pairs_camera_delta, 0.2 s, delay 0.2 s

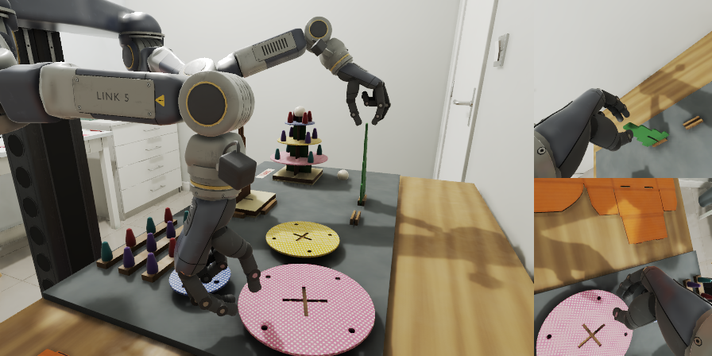R -34 146 414, 51 76 41, -81 58 -8, 22, tips 15 28 124, 24 65 125, 6 65 125, -10 40 67, -21 39 59. L 240 -141 782, 10 96 26, -91 -1 41, 22, tips 15 -28 124, 24 -65 125, 6 -65 125, -10 -40 66, -21 -40 59. Base. Camera 326, 0 -95 -30

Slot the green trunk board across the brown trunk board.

R: position x=+0 y=+0 z=+0 grip=+1 thumb thumb_x=+0 thumb_y=+0 thumb_z=+0 index index_x=+0 index_y=+0 index_z=+0 middle middle_x=+0 middle_y=+0 middle_z=+0 ring ring_x=+0 ring_y=+0 ring_z=+0 little little_x=+0 little_y=+0 little_z=+0 | L: position x=+2 y=+43 z=+13 rotation rx=-0.1 ry=+0.0 rz=+0.0 grip=-5 thumb thumb_x=+0 thumb_y=-4 thumb_z=+0 index index_x=+0 index_y=+3 index_z=+0 middle middle_x=+0 middle_y=+3 middle_z=+0 ring ring_x=+0 ring_y=+0 ring_z=+0 little little_x=+0 little_y=+0 little_z=+0 | base forward=+0 left=+0 turn_left=+0.0
